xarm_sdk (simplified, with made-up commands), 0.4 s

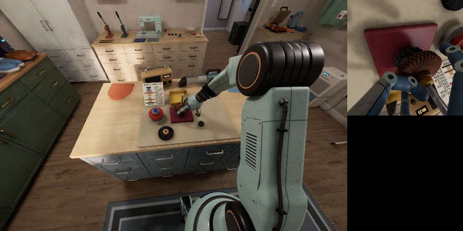R 554 61 83, 24 40 -89, 45 76 47, 100, tips 0 28 100, 64 37 147, -63 36 147. Base. Head -6 51. Camera 46 202 667, 62 -7 -78, -11 -99 0
arm.set_servo_cartesian([553.5, 60.9, 82.6, 152.3, -0.1, 149.2])
arm.set_gripper_position(601)
arm.move_thumb(0.0, 27.8, 100.2)
arm.move_index(63.7, 36.9, 146.9)
arm.move_middle(-63.5, 36.4, 146.8)
base.move(0.0, 0.0, 0.0)
head.move(-6.3, 51.1)

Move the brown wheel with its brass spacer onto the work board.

arm.set_servo_cartesian([553.5, 60.8, 82.7, 152.3, -0.1, 149.2])
arm.set_gripper_position(411)
arm.move_thumb(0.0, 26.8, 98.2)
arm.move_index(37.7, 23.7, 149.9)
arm.move_middle(-36.8, 23.5, 149.8)
base.move(-0.2, -0.1, 0.0)
